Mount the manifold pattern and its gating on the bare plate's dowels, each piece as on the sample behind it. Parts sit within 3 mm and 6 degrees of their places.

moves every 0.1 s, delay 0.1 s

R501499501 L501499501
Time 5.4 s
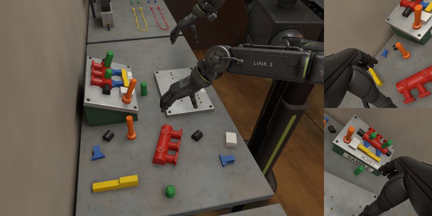C544 R524620471501600499400501503081t513490603i518589604m503590605r489590602l476588586e561546540 L514626379500600500600500497081t513510603i518411604m503410605r489410602l476412586e603569344

B501495500
B504483500
B506473500
B506472500
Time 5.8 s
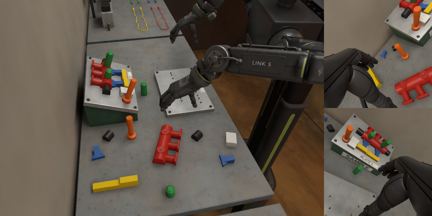C544 R524620474501600500400501503081t513490603i518589604m503590605r489590602l476588586e561546543 L513626382500600501600500497081t513510603i518411604m503410605r489410602l476412586e602569347

B504481500
hold
hold
hold
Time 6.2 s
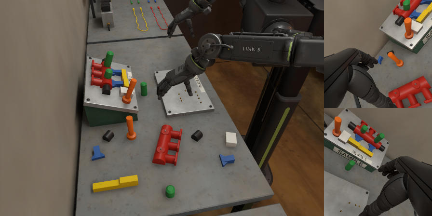C544 R522620485501600499400501503081t513490603i518589604m503590605r489590602l476588586e559546551 L511625393500600499600500497081t513510603i518411604m503410605r489410602l476412586e601569355

hold
hold
hold
hold
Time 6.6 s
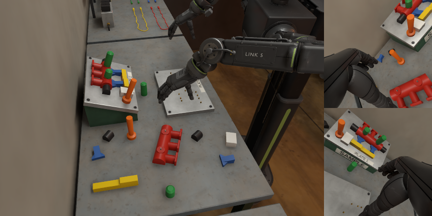C544 R522620482501600499400501503081t513490603i518589604m503590605r489590602l476588586e559546551 L512626390500600500600500497081t513510603i518411604m503410605r489410602l476412586e601569355

R502500499
hold
hold
hold
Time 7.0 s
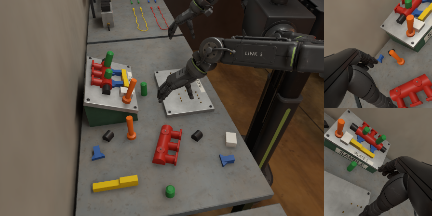C544 R523620482501600500400501503081t513490603i518589604m503590605r489590602l476588586e559546551 L512626390500600500600500497081t513510603i518411604m503410605r489410602l476412586e601569355

hold
hold
hold
L502499499
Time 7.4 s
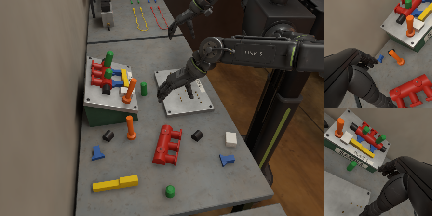C544 R522620483501600499400501503081t513490603i518589604m503590605r489590602l476588586e559546551 L512626391500600500600500497081t513510603i518411604m503410605r489410602l476412586e601569355

L502500496500499501500
L503500491500498501500
L504502486501496501500e509509496
L505503482502495501500e512513494
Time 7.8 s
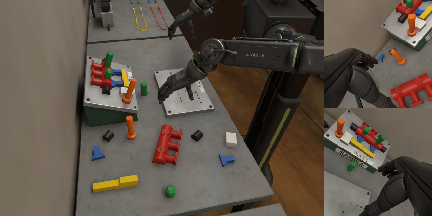C544 R522620482501600499400501503081t513490603i518589604m503590605r489590602l476588586e559546551 L512626388500600500600500498081t513510603i518411604m503410605r489410602l476412586e602570355

L506505478502495502500e515519492
L507508476502495502500e515522492
L507512477503495502500e514525492
L506515479503495501500e512530491
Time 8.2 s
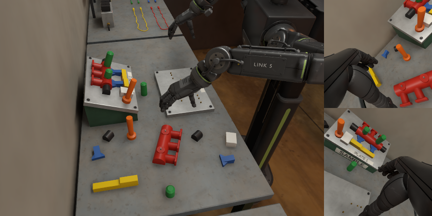C544 R522620482501600499400501503081t513490603i518589604m503590605r489590602l476588586e559546551 L513628381497600503600503504081t513510603i518411604m503410605r489410602l476412586e607575352

L504519483504496501500e509534491
L502522487504498500500e504535492
L499524494504500500500e499536493
L496525500503502500500e494536494
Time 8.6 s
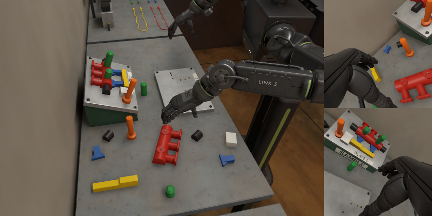C544 R522620482501600499400501503081t513490603i518589604m503590605r489590602l476588586e559546551 L514635375496600508600503508081t513510603i518411604m503410605r489410602l476412586e610585350

L493525506502504500500e489534495
L490524511500506500500e484531496
L488521516499508500500e480526497
Re500502500 L486518518497509500500e477522499
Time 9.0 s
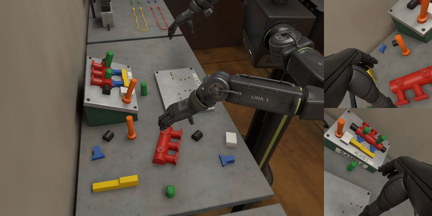C544 R522620482501600499400501503081t513490603i518589604m503590605r489590602l476588586e559546551 L512643377497599511600503504081t513510603i518411604m503410605r489410602l476412586e608596348

L485515518495509500500e475515500
L485511517493509500500
L486508515492509500500
L487504512491509500500
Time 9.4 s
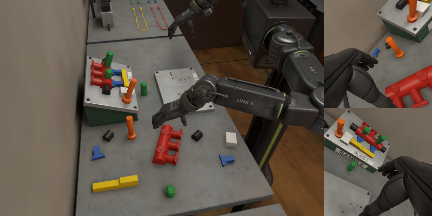C544 R522620482501600499400501503081t513490603i518589604m503590605r489590602l476588586e560547551 L507648382498600505600502493081t513510603i518411604m503410605r489410602l476412586e601601348

L488502508491508500500e480500502
L490500505490507500500e483498502
L492499502491506501500e486498502
L493498500491505501500e488499501
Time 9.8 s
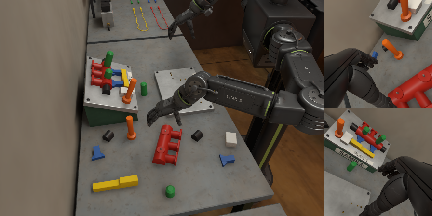C544 R522620482501600499400501503081t513490603i518589604m503590605r489590602l476588586e559546551 L503649384498600495599501484081t513510603i518411604m503410605r489410602l476412586e594602349

Re500500499 L495497499493503501500e491487502
L497497499494502500500
L498496498
hold
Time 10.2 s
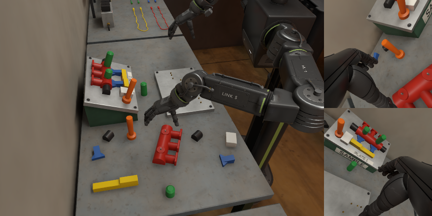C544 R522620482501600500400501503081t513490603i518589604m503590605r489590602l476588586e559546551 L500649384497599488598500480081t513510603i518411604m503410605r489410602l476412586e591600349

hold
L502499500499500500500
hold
hold
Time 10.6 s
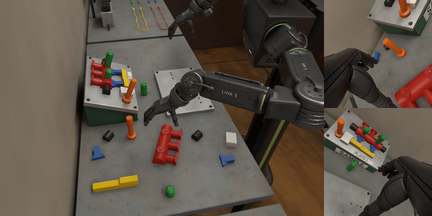C544 R522620482501600500400501503081t513490603i518589604m503590605r489590602l476588586e559546551 L500648383498599487598500480081t513510603i518411604m503410605r489410602l476412586e591598349

hold
hold
hold
L502498502
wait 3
R502499514 L501504501t500498501i500502501m500502500r500502500l500501501
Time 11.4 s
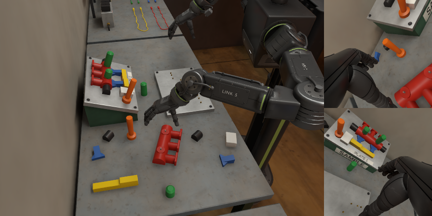C544 R522620482501600499400501503081t513490603i518589604m503590605r489590602l476588586e559546551 L501648383498599486598500480081t513510603i518411604m503410605r489410602l476412586e591598349

R502499529 L501509501t500493501i500507501m500508500r500508500l500505503
R502499547 L501514501t500489501i500512501m500512500r500512500l500509504
R503500559 L502516502t500493500i500505500m500511500r500510500l501508504
R503500566 L502516502t500495500i500504500m500505500r500505500l500502501
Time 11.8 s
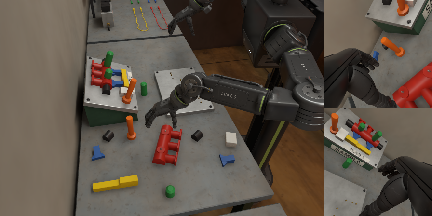C544 R523620492501600499400501503081t513490603i518589604m503590605r489590602l476588586e562547558 L501651383498599487598500480069t513502605i518421606m503420605r490420602l476419589e590598349

R504500568e536525563 L502516501t500496500i500502500r500502500l500502501
R504500569e541530562 L501516500t500485501i500509501m500503500r500501500
R504500570e545536560 L501516500t500497500i500501500m500501500
R504500570501500500500e544549559 L501517501t500502500i500500499
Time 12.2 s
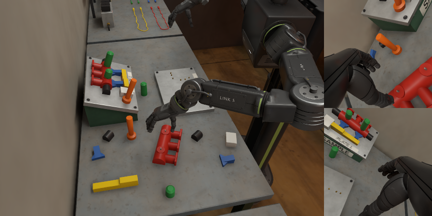C544 R523620513500600499400500503081t513490603i518589604m503590605r489590602l476588586e573555579 L501657383498599486598500480055t513492605i518426606m503424605r490423602l476422591e590599349

R503500570e544559554 L501517501
R503500570e545565547 L501517501i500499500
R503501571e545570539 L501517501e497506501
R503500571e544570530 L501516500500500501500e496506501
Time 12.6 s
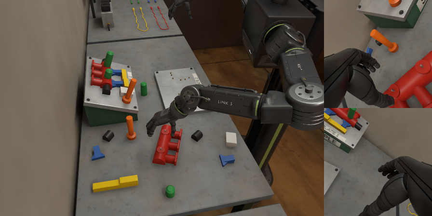C544 R524620536500600499400500503081t513490603i518589604m503590605r489590602l476588586e588572598 L501663383498599486598500480060t513497605i518424605m503424605r490423602l477422591e589599350

R503501569 L501517500
R503500565 L501516500
R503500556 L501516500
R502500539 L501511500
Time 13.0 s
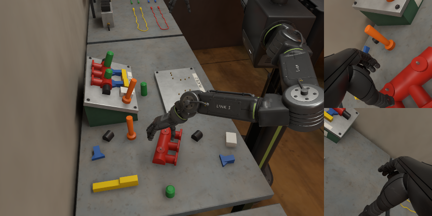C544 R525620557500600499400500503081t513490603i518589604m503590605r489590602l476588586e601594606 L501668383497599486598500480061t513497605i518424606m503424605r490423602l477422591e588601350

hold
hold
R501499502
L501500500
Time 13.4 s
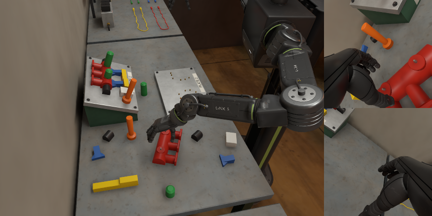C544 R525620565500600499400500503081t513490603i518589604m503590605r489590602l476588586e606600607 L501670383497599486598500480061t513497605i518424606m503424605r490423602l477422591e587601350

hold
hold
hold
R502499500 L501500499
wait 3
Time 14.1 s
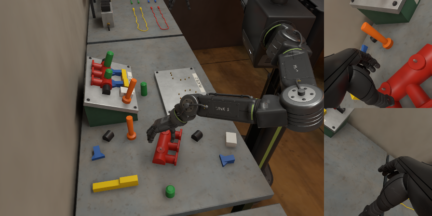C544 R525620565500600500400500503081t513490603i518589604m503590605r489590602l476588586e606600607 L501671383497599486598500480061t513497605i518424606m503424605r490423602l477422591e587601350

hold
L500505500
R501499500 L501512500
L501520500
L501525500
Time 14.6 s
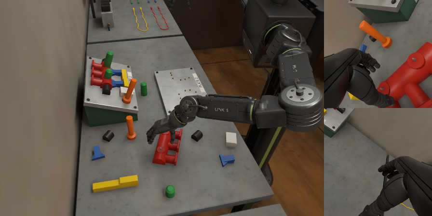C544 R525620565500600500400500503081t513490603i518589604m503590605r489590602l476588586e606600607 L501673383497599486598500480061t513497605i518424606m503424605r490423602l477422591e586602350

L501526500
L501524500
L501520500
L501517501
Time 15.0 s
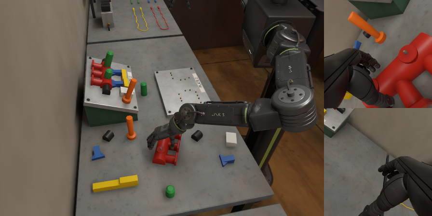C544 R525620565500600500400500503081t513490603i518589604m503590605r489590602l476588586e606600607 L501681383497599486598500480061t513497605i518424606m503424605r490423602l477422591e583603351

L501512501
L501508500
hold
L501501500
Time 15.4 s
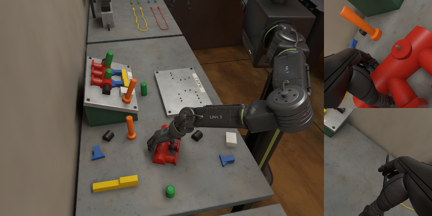C544 R525620565500600500400500503081t513490603i518589604m503590605r489590602l476588586e606600607 L500685383497599486598500480061t513497605i518424606m503424605r490423602l477422591e581604352

hold
Lt500499500i500502500m500503500r500503500l500503501
Lt500493500i500507500m500508500r500508500l500508501
Lt500489500i500511500m500512500r500512500l500511501
Lt500490500i500511500m500512500r500512500l500512500
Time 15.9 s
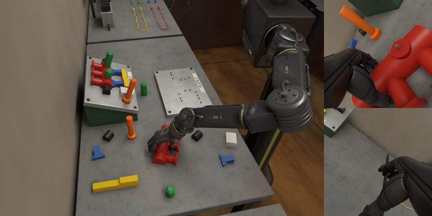C544 R525620565500600500400500503081t513490603i518589604m503590605r489590602l476588586e606600607 L500686383497599486598500480052t513494605i518428606m503429605r490428602l477428592e581604352

Lt500490500i500510500m500501500r500505500l500504500
Lt500493499i500502499m500501499r500501500l500502500
Lt501476495i500509498m500505498r500502499
Lt503462488i499517496m500510497r500505499
Lt503460486i499521495m500511497
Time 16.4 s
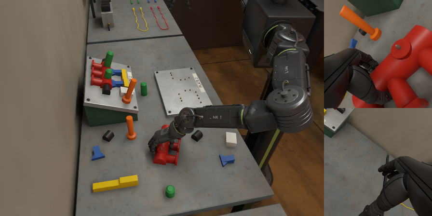C544 R525620565500600500400500503081t513490603i518589604m503590605r489590602l476588586e606600607 L501686383497599486598500480044t513489605i518433605m503433605r489434602l476436592e581604352

Lt504459485i499524495m500515497l500501500
Li500524494l500503500
Lr501506499
hold
hold
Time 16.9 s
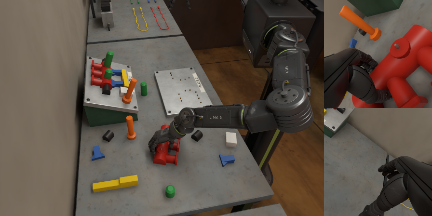C544 R525620565500600500400500503081t513490603i518589604m503590605r489590602l476588586e606600607 L500686383497599486598500480042t513488605i517434605m503434606r489434602l476438592e581604352

L501494500
L501490500t502461485i500523494m501514496l501502500
L501485501
L502483502500501500500t501462486i499522495
L503479510501508500500
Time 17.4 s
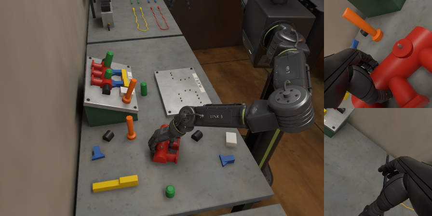C544 R525620565500600500400500503081t513490603i518589604m503590605r489590602l476588586e606600607 L500683383497599486598500480042t514488605i518434605m503434605r490434602l477438592e582604352

L504475520501516500500
L506476531501524500500
L507478538501530499500
L508482543502533499500
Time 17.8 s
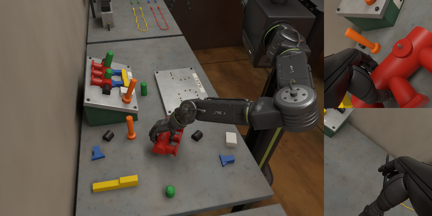C544 R525620565500600500400500503081t513490603i518589604m503590605r489590602l476588586e606600607 L502676390495599487593500463042t514488605i517434605m503434605r490435602l477439592e584602351

L509485544502535499500t500462487m501513497r500504500l499501500
L508487545502535499500
L509489545502535499500
L508490545502535499500t500463487r501505499l500502500
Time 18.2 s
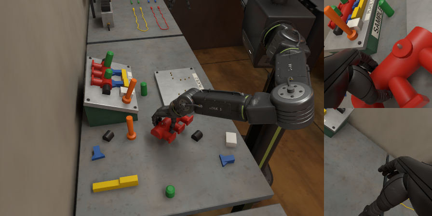C544 R525620565500600500400500503081t513490603i518589604m503590605r489590602l476588586e606600607 L504672404492599491572500431042t514488605i517434605m503434605r489434602l476439592e581601352

L509491545502536498500i501521495
L509492544502536498500
L508492544501536498500
L508493545501535498500
